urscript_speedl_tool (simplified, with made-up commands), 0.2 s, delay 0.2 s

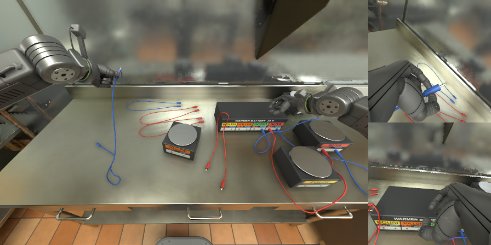R 355 355 426, -51 84 21, 34 -3 94, 8, tips 15 24 90, 15 54 92, 6 36 62, -8 34 55, -18 33 50. L -222 213 441, 67 48 57, 74 -37 -56, 2, tips 15 -27 91, 16 -46 92, 5 -37 54, -8 -35 48, -18 -35 44. Base. Head 0 45. Camera 565, 0 71 71, 100 0 0

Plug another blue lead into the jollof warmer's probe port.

right: speedl(in_tool([0.000, 0.000, 0.000, 0.00, 0.00, 0.00]), a=5)
right: rq_move(227)
right: set_thumb([0.000, 0.000, 0.000])
right: set_index([0.000, 0.000, 0.000])
right: set_middle([0.000, 0.000, 0.000])
right: set_ring([0.000, 0.000, 0.000])
right: set_little([0.000, 0.000, 0.000])
left: speedl(in_tool([0.000, 0.000, 0.000, 0.00, 0.00, 0.00]), a=5)
left: rq_move(255)
left: set_thumb([0.000, 0.000, 0.000])
left: set_index([0.000, 0.000, 0.000])
left: set_middle([0.000, 0.000, 0.000])
left: set_ring([0.000, 0.000, 0.000])
left: set_little([0.000, 0.000, 0.000])
set_base([0.000, 0.000, 0.00])
set_head([0.00, 0.00])
